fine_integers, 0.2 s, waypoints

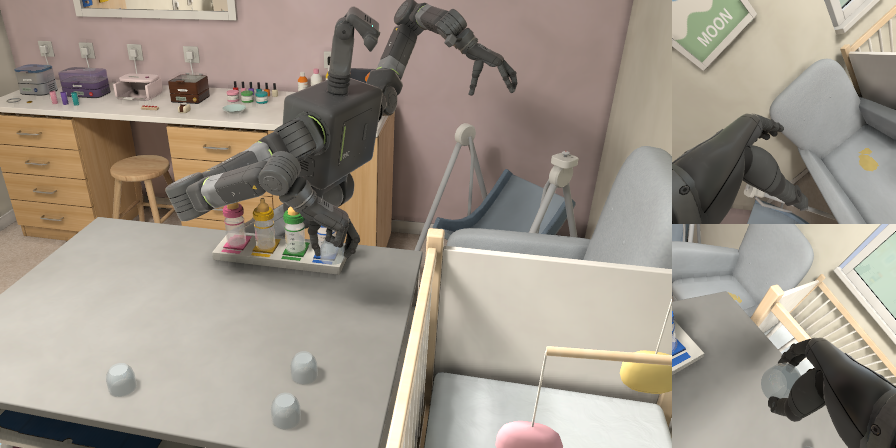R 345 -467 159, 1 -1 -100, 81 59 0, 46, tips 15 16 124, 24 77 125, 6 78 125, -10 42 56, -22 42 51. L 399 287 347, 17 4 -98, -96 -20 -17, 96, tips 15 12 123, 21 -106 124, 4 -106 125, -13 -107 122, -28 -104 102. Base. Camera 1013 -1412 848, -50 72 -47, 83 56 -2
34479,-46695,15934,14119,27939,-99,4618,1530,1643,12428,2438,7729,12541,584,7793,12487,-996,4211,5613,-2179,4168,5093,39937,28672,34654,-23304,18896,-1660,9600,1503,1197,12309,2111,-10565,12424,401,-10618,12530,-1256,-10691,12154,-2816,-10436,10223,0,0,0

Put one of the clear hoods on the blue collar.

30430,-41863,18361,9203,29989,6,3117,1723,4250,11813,2276,6363,12327,580,6457,12172,-1044,4162,5677,-2110,4087,5158,39962,28678,34669,-23306,18901,-1647,9600,1503,1197,12309,2111,-10564,12424,401,-10618,12530,-1256,-10691,12154,-2816,-10436,10223,1,-2,0
